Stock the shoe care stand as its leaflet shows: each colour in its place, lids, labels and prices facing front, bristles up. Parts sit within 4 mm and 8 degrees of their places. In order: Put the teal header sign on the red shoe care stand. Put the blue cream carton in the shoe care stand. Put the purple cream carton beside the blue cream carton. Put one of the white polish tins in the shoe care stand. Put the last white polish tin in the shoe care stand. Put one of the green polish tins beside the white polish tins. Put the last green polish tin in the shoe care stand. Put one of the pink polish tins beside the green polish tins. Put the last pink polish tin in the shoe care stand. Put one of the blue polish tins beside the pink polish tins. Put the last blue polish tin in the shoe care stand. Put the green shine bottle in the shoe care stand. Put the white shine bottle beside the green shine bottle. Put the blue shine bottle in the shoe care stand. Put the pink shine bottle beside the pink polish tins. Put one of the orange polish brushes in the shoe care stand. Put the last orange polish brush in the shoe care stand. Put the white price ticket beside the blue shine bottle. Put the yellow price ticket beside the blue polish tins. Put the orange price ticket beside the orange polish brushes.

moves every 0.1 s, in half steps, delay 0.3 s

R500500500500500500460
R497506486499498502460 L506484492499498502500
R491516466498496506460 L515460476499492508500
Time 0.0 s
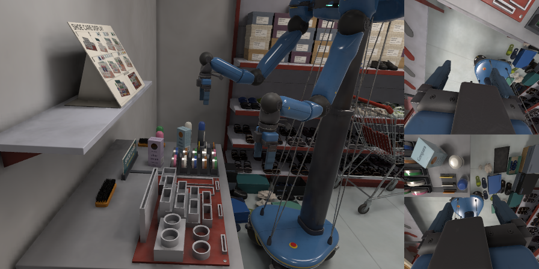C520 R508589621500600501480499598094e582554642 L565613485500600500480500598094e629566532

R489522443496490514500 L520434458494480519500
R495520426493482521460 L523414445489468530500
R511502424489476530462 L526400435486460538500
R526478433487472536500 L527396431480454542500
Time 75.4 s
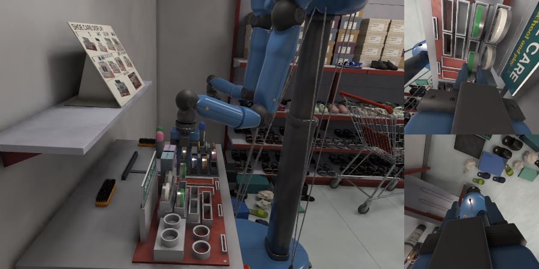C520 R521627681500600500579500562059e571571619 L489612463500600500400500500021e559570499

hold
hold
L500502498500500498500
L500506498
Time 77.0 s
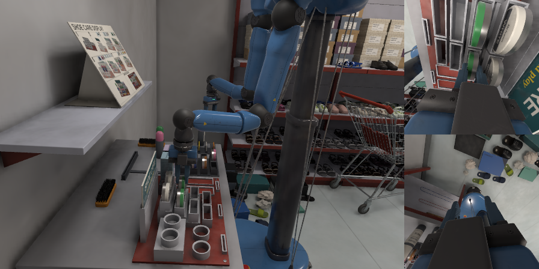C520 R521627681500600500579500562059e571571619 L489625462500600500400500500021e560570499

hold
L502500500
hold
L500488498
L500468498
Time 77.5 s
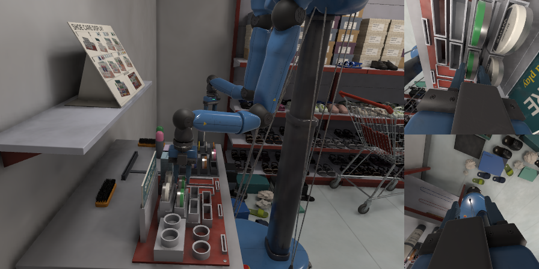C520 R521627682500600500579500562059e571571619 L489625463500600500400500500031e560570499

L503452507
L510446520500500502500
L520452545500500502503
L530460573502500502500
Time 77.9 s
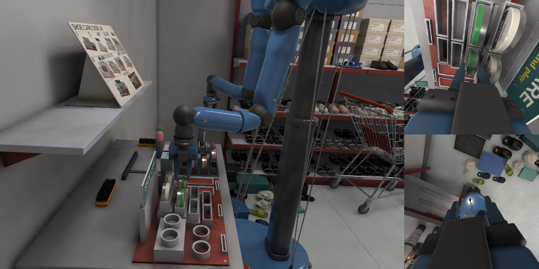C520 R521627681500600500579500562059e571571619 L489619463500600500400500500031e560570499

L530472594
L526488605504500503500
L515500609
L505510609506500501500
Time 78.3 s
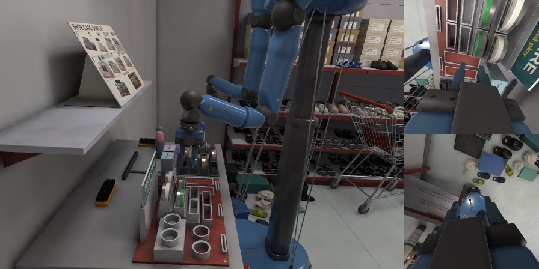C520 R521627681500600500579500562059e571571619 L495610478498600500400498500031e569571504

L492518609508500502500
L483522607508500500500
L471528602509502498500
L456534597507502495500
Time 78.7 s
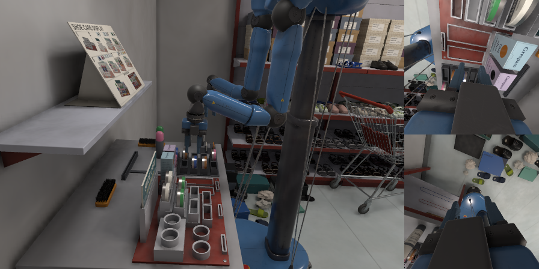C520 R521627682500600500579500562059e571571619 L496611502496600503400496500034e576571506

L443540582507500495500
L434548566
L437546549502500498500
L451536533
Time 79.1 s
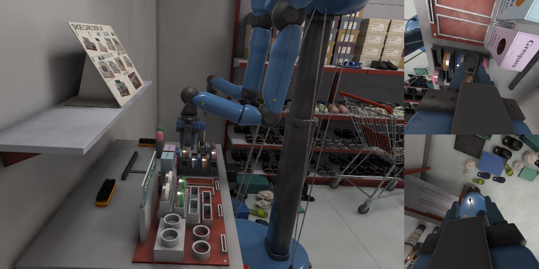C520 R521627681500600500579500562059e571571619 L489617521499600507400499501034e570571507

L468524518
hold
L498500502
hold
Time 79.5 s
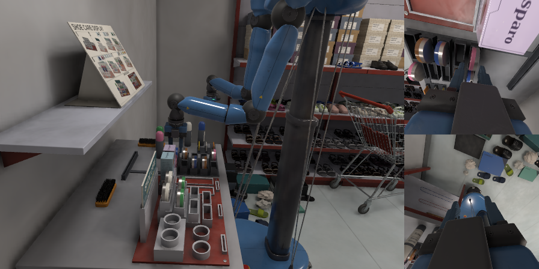C520 R521627682500600500579500562059e571571619 L477626530501600509400501501034e556569510

hold
L500524500
L500546500
L500546500
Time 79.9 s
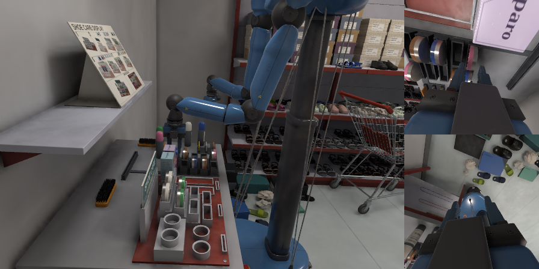C520 R521627681500600500579500562059e571571619 L476627531500600509400500500034e554569510

L500536500500500500478
L500520500
hold
hold
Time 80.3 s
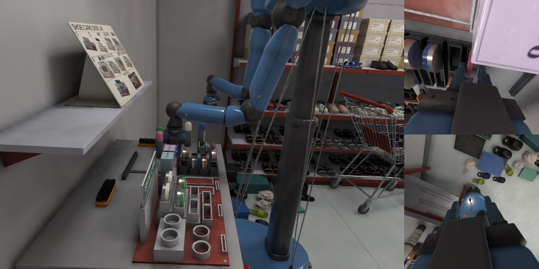C520 R521627682500600500579500562059e571571619 L476636531500600509400500501034e554569510

hold
hold
L500496500
L500482498
L502466498
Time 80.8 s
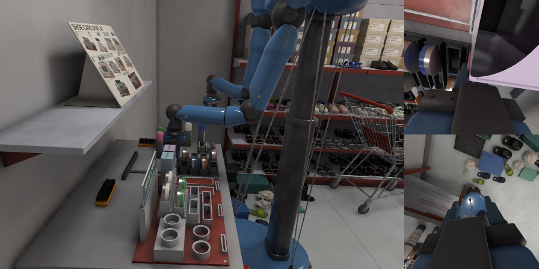C520 R521627682500600500579500562059e571571619 L476637531500600509400500500021e554569510

L502456500
L502450500
L513440495
L527436485498500498500
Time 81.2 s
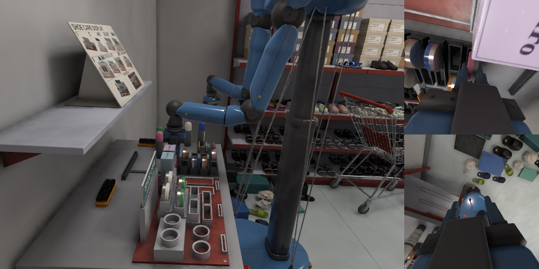C520 R521627681500600500579500562059e571571619 L476630531500600509400500500021e555569510

L550444465497500495500
L567458442497500495500
L568478418495500495500
L561492400495500495500
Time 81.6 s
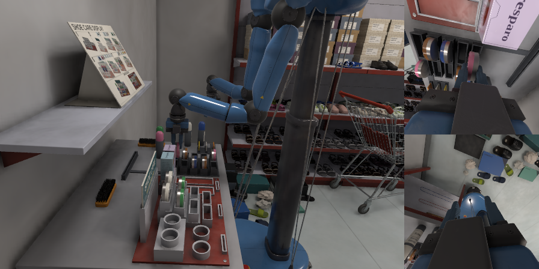C520 R521627682500600500579500562059e571571619 L482617527501600508400501500021e560570509

L547500389495500497500
L536502383
L526502381496500499500
L518498379496500501500
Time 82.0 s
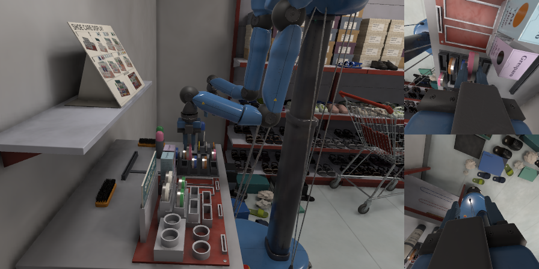C520 R521627681500600500579500562059e571571619 L495614506504600505400504500021e571571506

L512494378496500501500
L508490377496500501500
L504488376495500503500
L502490376
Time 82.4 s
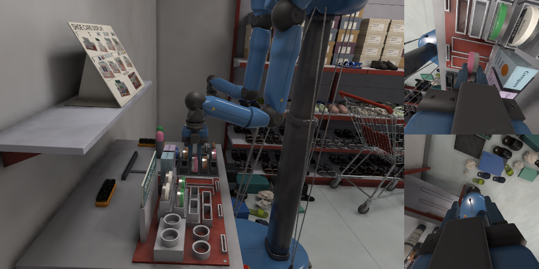C520 R521627682500600500579500562059e571571619 L500614483503600504400503500021e573571506

L499496384496500501500
L499506396496500501500
L499524422497500504500
L498538451
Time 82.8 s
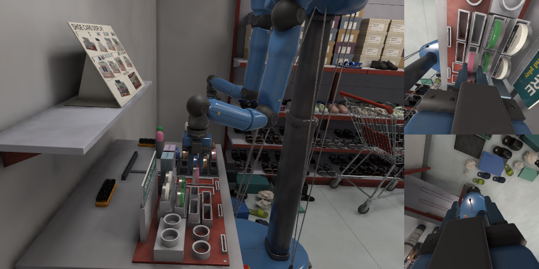C520 R521627682500600500579500562059e571571619 L501612456501600502400501500021e566571501

L498542477
L499536494
L500520500
hold
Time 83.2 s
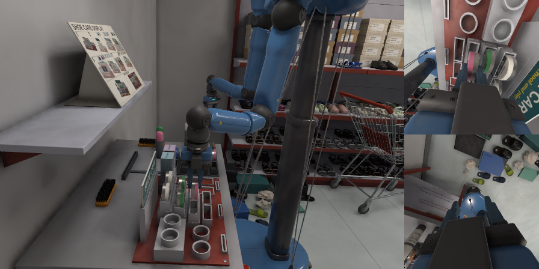C520 R521627681500600500579500562059e571571619 L501619441500600501400500500021e560569494

hold
hold
L500502500
L500506500
L500514500
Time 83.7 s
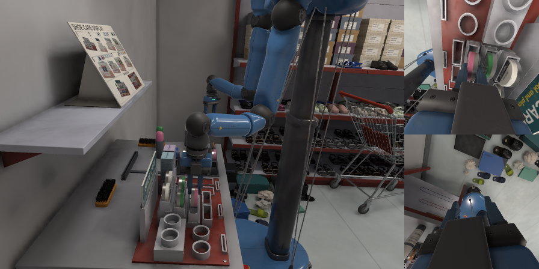C520 R521627682500600500579500562059e571571619 L501622441500600500400500500021e561569494

L502520500
L502526500
L500528500
L500526500
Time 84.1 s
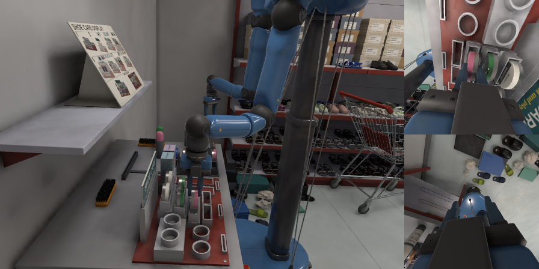C520 R521627681500600500579500562059e571571619 L500624441500600500400500500021e561569494

L500522500
L500512500
hold
hold
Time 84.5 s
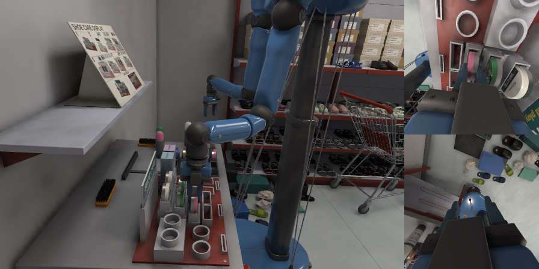C520 R521627681500600500579500562059e571571619 L501631441500600500400500500021e561569494

L500500500500500500510
hold
hold
hold
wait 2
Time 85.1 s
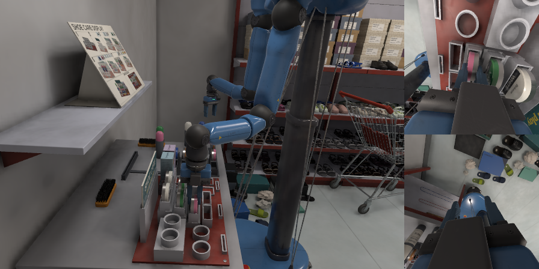C520 R521627682500600500579500562059e571571619 L501631441500600500400500500021e561569494

L500484500
L500458500
L501440506
L500432518
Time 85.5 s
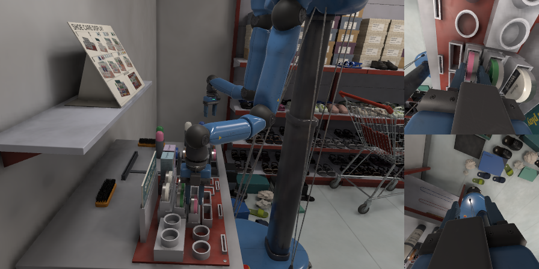C520 R521627681500600500579500562059e571571619 L501630441500600500400500500031e561569494

L498436540500500500503
L497448567
L494466589502500498500
L493484605504500499500
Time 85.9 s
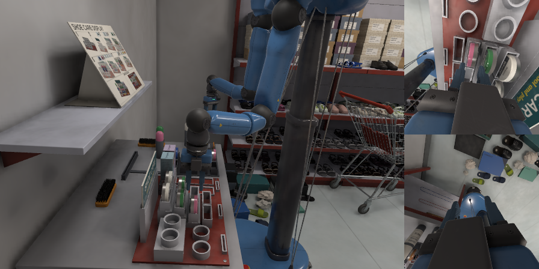C520 R521627681500600500579500562059e571571619 L500616446499600500400499500031e562570496

L492498611
L490508612504500501500
L492514611506500499500
L496516611508500500500
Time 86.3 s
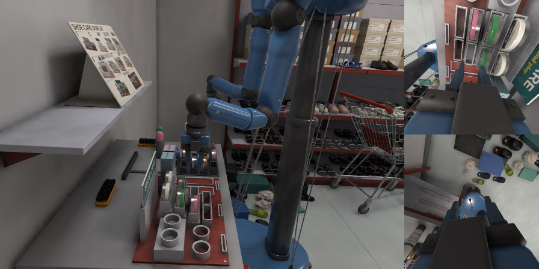C520 R521627682500600500579500562059e571571619 L499611468500600501400500500034e568571503

L502518613508500502500
L508516612506500501500
L519514610506500499500
L529514608506500501500
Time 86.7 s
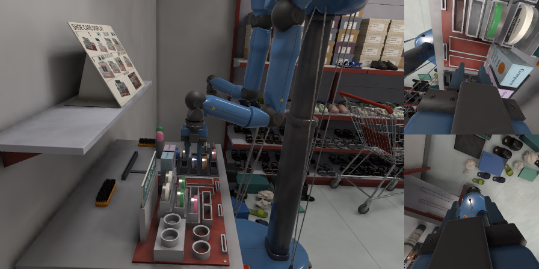C520 R521627681500600500579500562059e571571619 L498614493500600505400500500034e575571506

L538514606
L545514603504500501500
L552516598
L554518597
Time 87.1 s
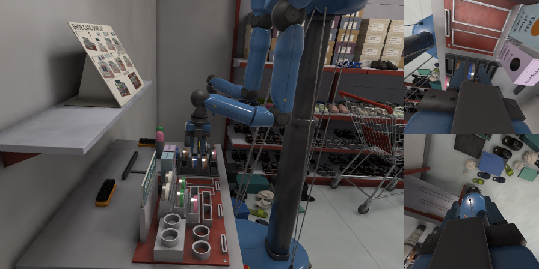C520 R521627682500600500579500562059e571571619 L503617514500600507400500500034e581571506

L552522594
L551528592
L541530580
L527526560
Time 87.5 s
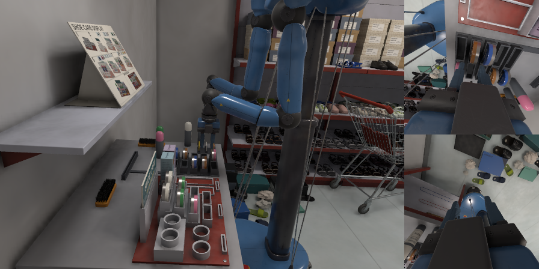C520 R521627681500600500579500562059e571571619 L515621538499600508400499500034e588570500

L513518537
L505510515
hold
L502500500
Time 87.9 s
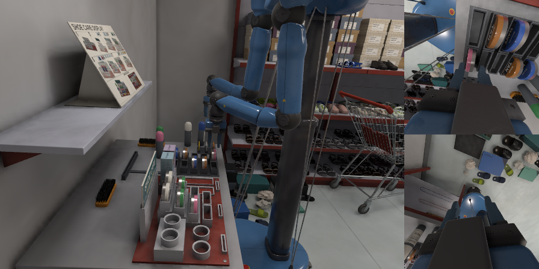C520 R521627682500600500579500562059e571571619 L522626551499600508400499500034e586570498

hold
L500512500
L498534502
L498544502
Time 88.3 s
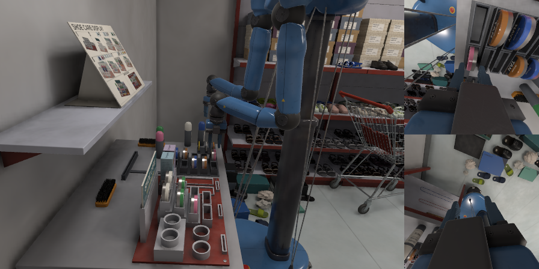C520 R521627681500600500579500562059e571571619 L522627552500600509400500500034e586570498

L500542500
L500528500500500500478
L500512500
hold
